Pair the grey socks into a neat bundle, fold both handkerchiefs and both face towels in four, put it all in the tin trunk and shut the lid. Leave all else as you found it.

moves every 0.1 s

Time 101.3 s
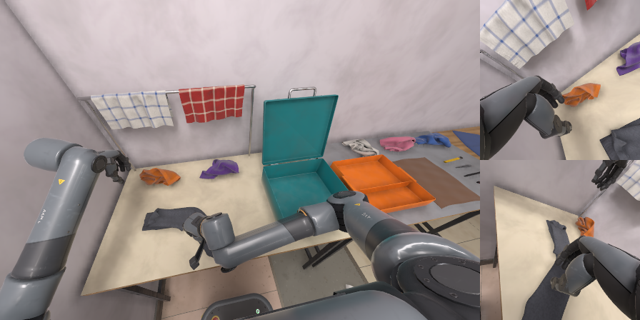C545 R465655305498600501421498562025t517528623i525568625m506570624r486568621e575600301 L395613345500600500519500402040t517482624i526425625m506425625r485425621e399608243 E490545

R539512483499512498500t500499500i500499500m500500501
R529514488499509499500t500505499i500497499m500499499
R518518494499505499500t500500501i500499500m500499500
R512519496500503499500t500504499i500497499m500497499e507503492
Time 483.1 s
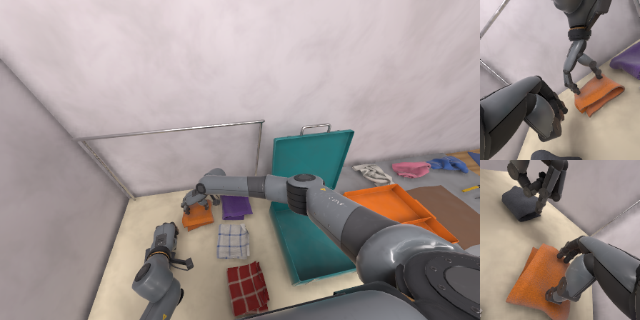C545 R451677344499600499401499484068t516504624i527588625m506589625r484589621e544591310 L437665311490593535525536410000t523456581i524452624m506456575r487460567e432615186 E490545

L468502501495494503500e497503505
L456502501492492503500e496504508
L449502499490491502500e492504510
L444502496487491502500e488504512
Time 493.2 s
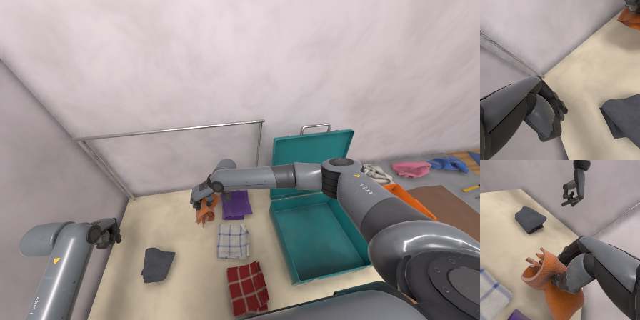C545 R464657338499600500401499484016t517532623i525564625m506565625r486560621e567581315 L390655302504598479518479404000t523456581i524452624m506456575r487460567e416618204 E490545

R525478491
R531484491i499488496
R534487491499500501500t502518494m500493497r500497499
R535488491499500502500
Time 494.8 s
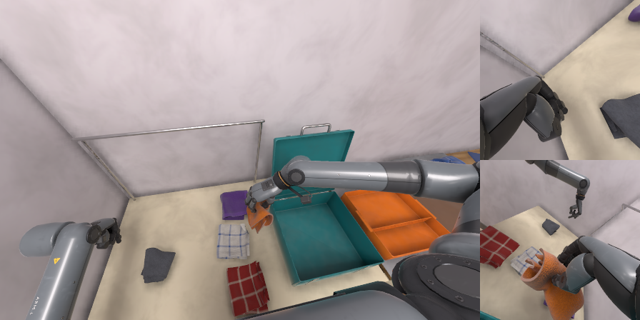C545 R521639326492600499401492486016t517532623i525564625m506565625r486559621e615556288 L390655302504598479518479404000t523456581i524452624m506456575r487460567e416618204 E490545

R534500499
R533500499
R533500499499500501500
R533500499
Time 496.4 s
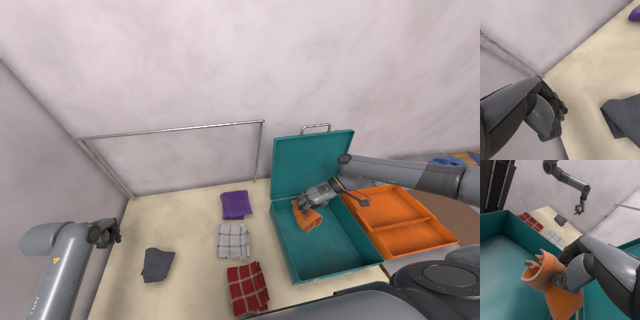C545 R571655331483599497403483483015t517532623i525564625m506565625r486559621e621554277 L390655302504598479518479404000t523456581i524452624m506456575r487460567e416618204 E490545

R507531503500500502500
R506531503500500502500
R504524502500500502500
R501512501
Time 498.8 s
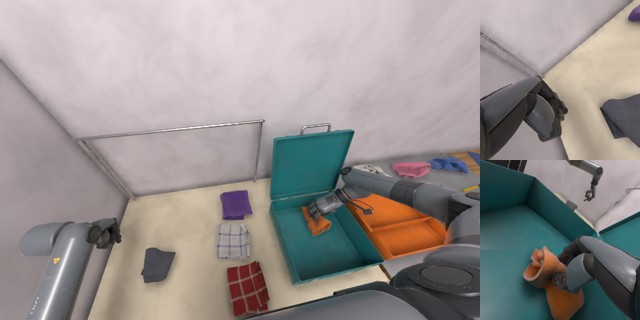C545 R592680336490599498402490483015t517532623i525563624m506564625r486559621e615573284 L390655302504598479518479404000t523456581i524452624m506456575r487460567e416618204 E490545

R507507501501500494500i499489497
R505507500502500494500
R504507500501500494500
R504507500501500496500
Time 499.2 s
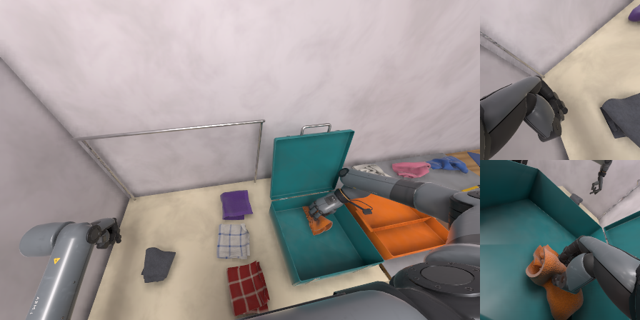C545 R594681337497600500402497482015t517532623i525563625m506564625r486559621e616572284 L390655302504598480518479404000t523456581i524452624m506456575r487460567e417618205 E490545

Rt502517495i499490497
Rt501512497i499493498m500496499r500501500
Rt500503499i500498499m500499499r500504500
Rt500498500i500502500m500501500r499506500
R501505499t500497500m500501500r500505500
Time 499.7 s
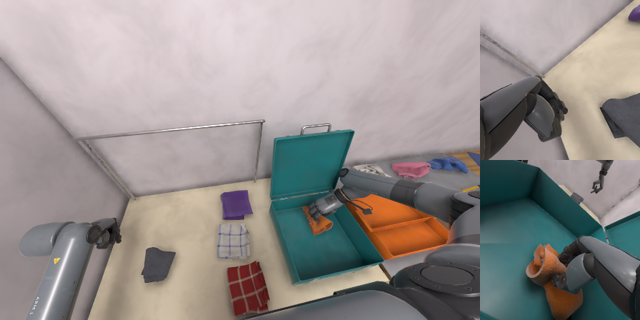C545 R595681337498600500402498482018t517530624i525564624m506565624r486562621e616572284 L390655302504598480518479404000t523456581i524452624m506456575r487460567e417618205 E490545

Ri500501500r500504500
Rt500497500i500503500m500503500r500504500
Rt500495500i501507501m500506500r500505500
Rt500494500i501507501m500507500
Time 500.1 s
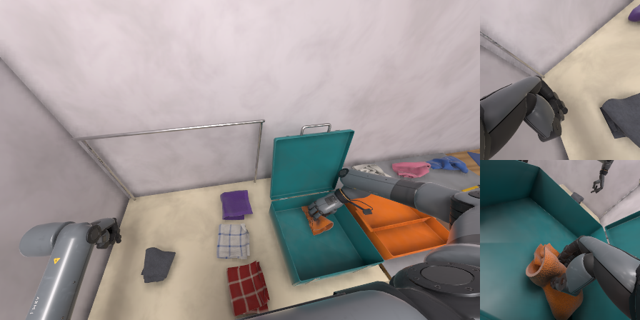C545 R595681337498600500402498482024t517526624i525566624m506566624r486567621e616572284 L390655302504598480518479404000t523456581i524452624m506456575r487460567e416618205 E490545

Ri501506501
Rt500496500i501506501m500505501r500502500
Rt501495500i501507500m500506501r500503500
Ri501507500m500506501
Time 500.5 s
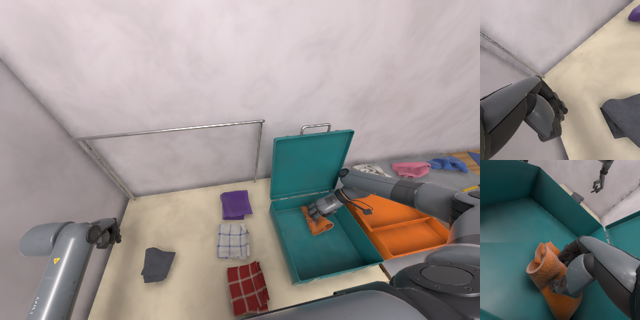C545 R595682337498600500402498482036t517521623i526573625m506573624r485572621e616572284 L390655302504598480518479404000t523456581i524452624m506456575r487460567e416618205 E490545

Rt500496500
Rt500495500i501506500m500506501r500504500
Rt500495500
Rt500493500i501507500m500507501r500505500
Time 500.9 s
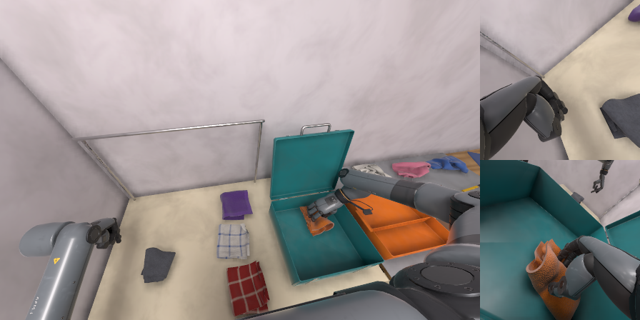C545 R595682337498600500402498482046t517516623i526578624m506578625r485576621e616572283 L390655302504598479518479404000t523456581i524452624m506456575r487460567e416618205 E490545

Ri501506500m500506500
Rt499494500i501507500m500507500r500504500
Rt499494500i501507500m500506500r500504500
Rt500494499i501507500m500507500r500505500
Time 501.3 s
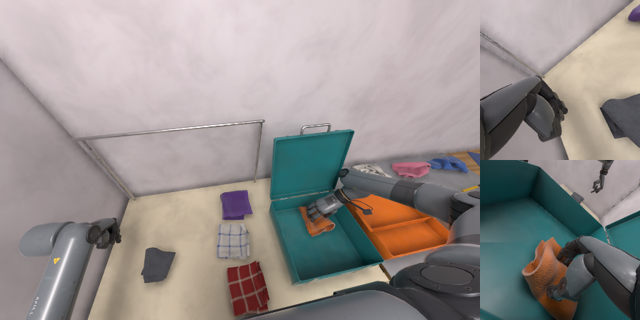C545 R595682337498600500402498482059t517509623i527585624m506584624r484581621e616572283 L390655302504598479518479404000t523456581i524452624m506456575r487460567e416618205 E490545

Rt500494499i501507499m500507500r500504500
Rt500493499i501507499m500507500r500505500
Rt500494500i501506500m500506501r500505500
Rt500493500i501507500m500507500r499506500
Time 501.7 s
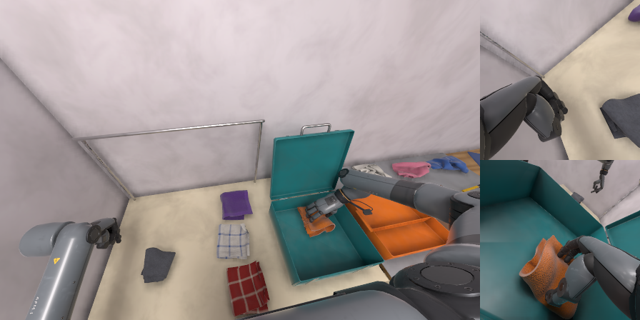C545 R595682337498600500402498482073t517502623i528592624m506591624r484587622e616572283 L390655302504598479518479404000t523456581i524452624m506456575r487460567e416618205 E490545

Rt500498501m500506500
R499502499t500502501
R499497499i500499501r500499499e501494501
R499491499t500508501i499494501m500497501r500496500e503490500
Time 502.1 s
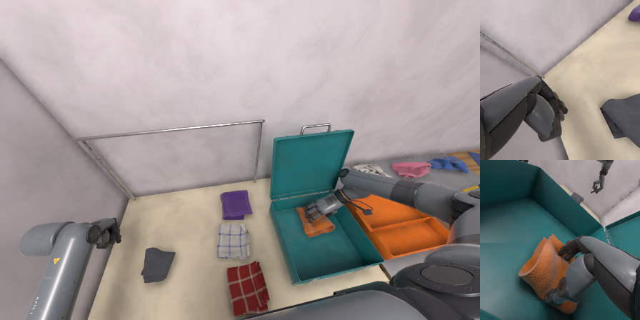C545 R595681336498600500402498482079t517501624i528596624m506596624r483591621e616571283 L390655302504598479518479404000t523456581i524452624m506456575r487460567e416618205 E490545

R499488500t500512501i499490501m500494501e503488500
R500487500t501516500i499488500m500493500r500498500e504490497
R500486500m500495500r500498500e504490497
R500487499499500500500t500491499i500505500m500500499r500504500
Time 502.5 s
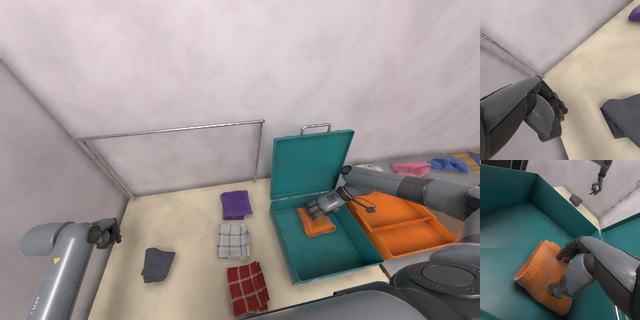C545 R595676336498600500402499482054t517516624i527583625m506590624r484587621e617566282 L390655302504598479518479404000t523456581i524452624m506456575r487460567e416618204 E490545

R500491500m500502500
hold
Rt500495500
hold
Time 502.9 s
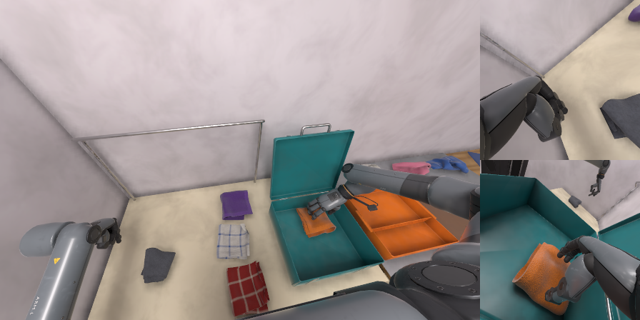C545 R595674336498600499402498482071t517503624i528591625m506591624r483591621e618565282 L390655302504598479518479404000t523456581i524452624m506456575r487460567e416618204 E490545

hold
Lt500500507i501492502m500500504
Lt498508528i502476505m500495522r500501513
Lt495532541i504456502m500472542r500492537
Lt494550533i504455499m500448542r497456552
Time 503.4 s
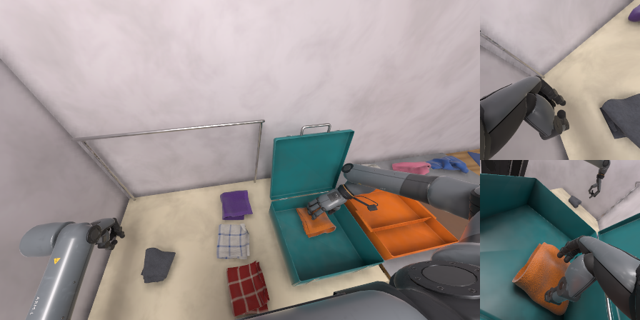C545 R595674336498600499402498482072t517502624i528591625m506591624r483591621e618565282 L390655302504598479518479404008t521465609i526430629m506450600r487461584e416618204 E490545

Lt496547514i504464495m500449525r495439539
Lt499526500m500469508r496450515
Lt500512497m500483499
Lm500491499r499487497
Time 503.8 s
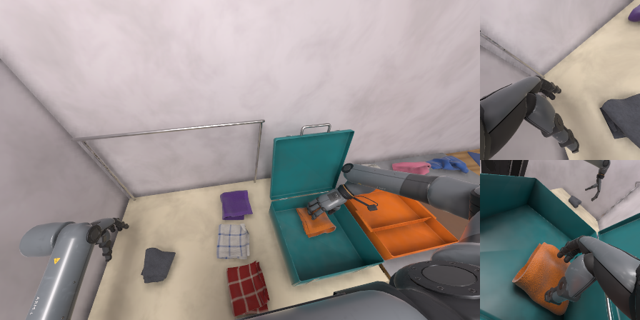C545 R595674336498600499402498482072t517502624i528591625m506591624r483591621e618565282 L390655302504598479518479404096t517511622i529394624m506396625r483400622e416618204 E490545

Lr499492498
hold
hold
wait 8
R499492499t500501500i500499500m500499500r500499500 L514500507501503500500t500498501i500501501m500502500r500502500
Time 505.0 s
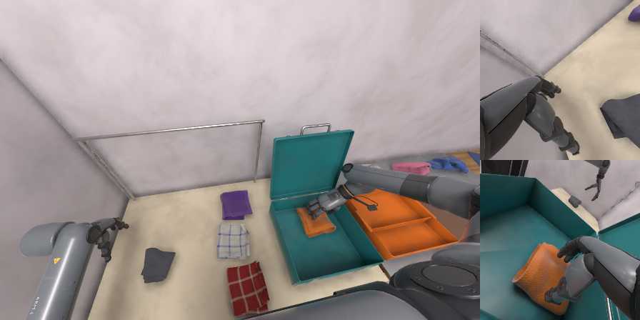C545 R595674336498600499402498482072t517502624i528591625m506591624r483591621e618565282 L390655302504598479518479404096t517513622i529394624m506393625r482393621e416618204 E490545

R499485499t500503500r500498500 L528499514502506500500t500497501i500502501m500503500
R500482500t500509500i500496500m500497500 L534498517503507500500r500502500
R500482499t500503500m500497500r500497500 L534499518503507500500t500497501i500502501m500503500r500502500
R500482499t500503500 L534499518503507500500
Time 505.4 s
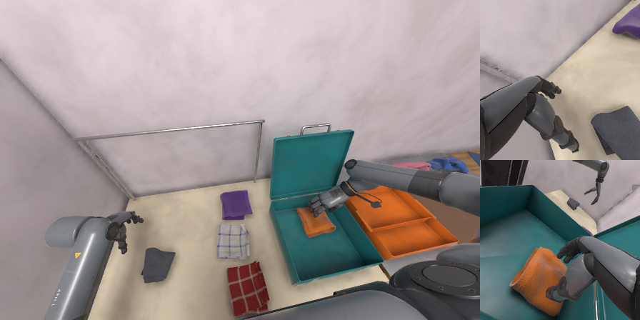C545 R594667336498600500402498482064t517508624i527588625m506589624r484589621e620560280 L403655309502598483508483402096t517510623i529396624m506396625r482396621e418619207 E490545

R499482499t500499500m500498500 L533499517503507500500t499498501i500503501r500502500
R499482499t500501500m500499500r500499500 L533499517503507500500m500502500r500502500
R500482499t500506500i500497500m500498500r500498500 L533499518503507500500t500497501i500502500m500502500r500503500
R500482499t500499500i500501500m500499500 L534499517503507500500t500497501i500501500m500501500
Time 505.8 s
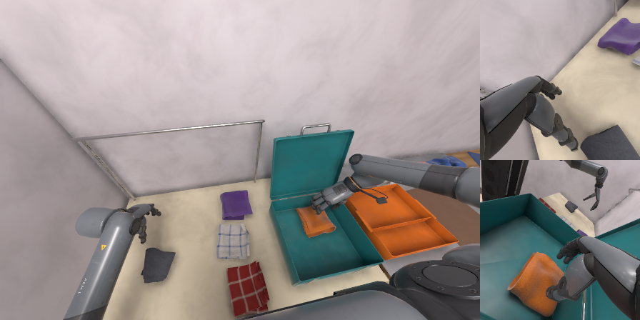C545 R594659336499600500402498482061t517510624i527586625m506587624r484587621e621554278 L417655316500599487498487401092t517508623i528400625m506398625r483399621e420621212 E490545

R500482499t500504500i500497500m500498500 L534499517503507500500t500492502i500503501m500501500r500502500
R503483500t500498500i500499500 L532502517503510500500t500499500i500501500m500502500
R507484500 L532503518502514499500t500498500i500502500r500502500
R509485500 L532504518501516499500t500503499i500499499
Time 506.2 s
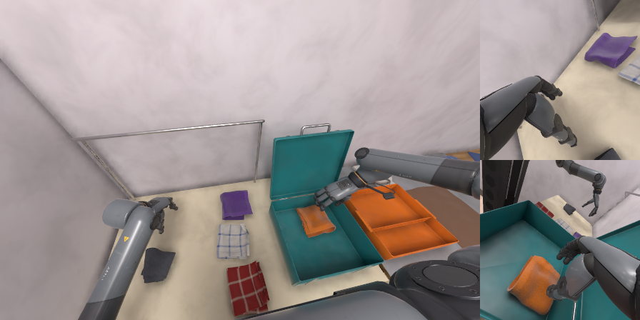C545 R595652336498600500402498482058t517510624i527585625m506585624r484586621e622550275 L429655323498600490486490402086t517503625i528403626m506400625r483401621e421623218 E490545

R509485500 L532504518501516499500t500499499i500498498m500503500r500503500
R509485500 L531504517502515499500i500497498m500503500
R509484500 L532503517502515499500t500497500i500497498m500504500r500503500
R509484500 L532503517502515499500t500499500i500497498e504501523
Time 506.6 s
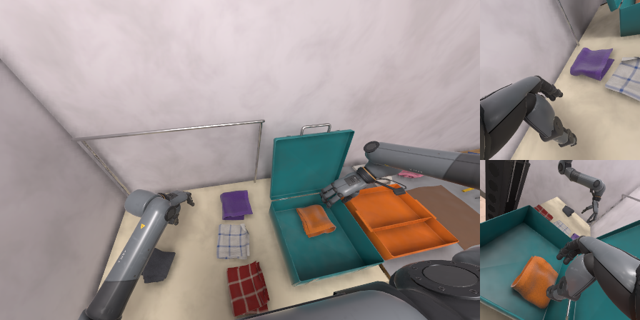C545 R599645335498600500402498482060t517509624i527585625m506585624r484586621e622546273 L445657332497600493460492409081t517502624i528406627m506404625r483404621e420623228 E490545

R509485500 L532504517502515499500t500498500i500496498m500503500r500502500
R510485500 L532504517502516499500t500499500i501492498m500501500
R509485500 L532503517502516499500t500493501i501495499m500501500r500502500
R509484500 L532503517501515499500t500498500i500498498m500502500
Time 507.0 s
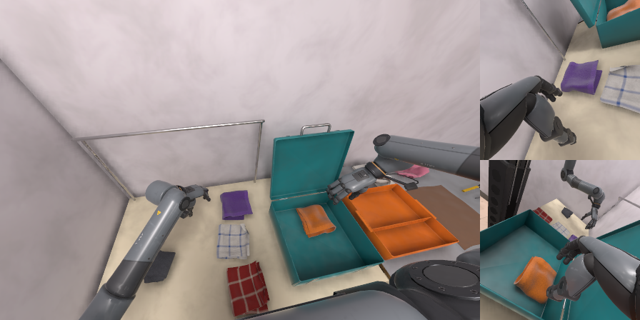C545 R603638335498600500402498482060t517509624i527585625m506585624r484586621e622542271 L459658339497600496440495420079t517499624i528402626m506406625r483406621e421622239 E490545

R509485500 L531504517501515499500i499506499r500502500
R508487500 L528507516501516499500t500499500i500498500
R507490500 L524510513501516498500t500491501i500500501m500504500r500502500
R507491499 L522511512501516498500t500500499i500501499m500501500
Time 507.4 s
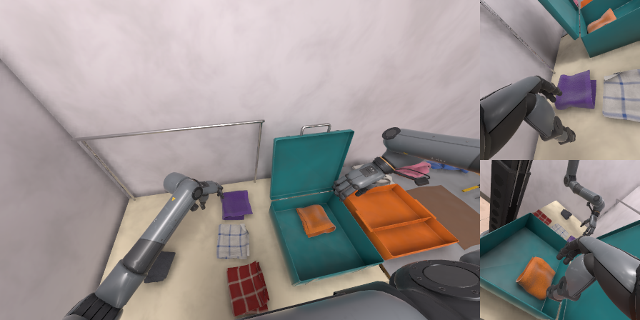C545 R606633336498600500402498482060t517509624i527585625m506585624r484586621e622540270 L470661345497600497425496434076t517497624i528402626m506408625r483408621e423620250 E490545

R507490498 L521511512501516499500t500501499i499508499m500501500
R507490499 L522512512501516499500
R507491499 L522512512501516498500t500496500i501495500m500502500r500501500
R507491499 L522512512501516498500t500491501i500497501m500504500
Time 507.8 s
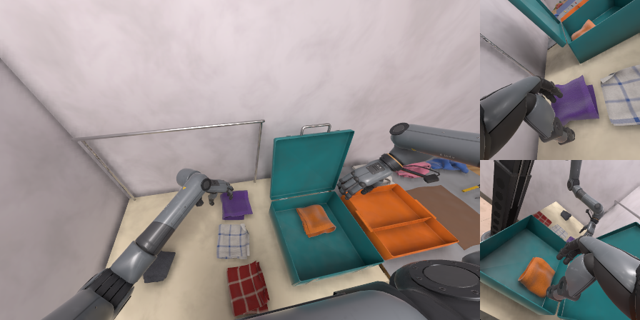C545 R610629335498600500402498482060t517509624i527585625m506585624r484586621e622538269 L481667351499600499410499457071t517495623i528407625m506410625r483409621e427616261 E490545

R508491499 L522511512501516499500t499500500i500502499m500501500r500502500
R508490499 L523511512501516499500t500503500
R507491499 L521510511501515499500t500502500i501495499m500499500e512482530
R504495499 L513506507501509499500t500502500i500502500e505487520
